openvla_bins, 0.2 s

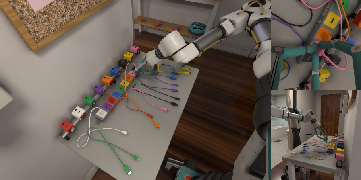R 17 -99 835, -46 31 83, -75 -64 -17, 6, tips 0 -1 198, 11 6 199, -13 7 199. Base. Camera 681, -4 -62 -79

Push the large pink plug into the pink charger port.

124 138 142 136 116 137 0 128 128 128 128 128 128 128 128 128 128 128 128
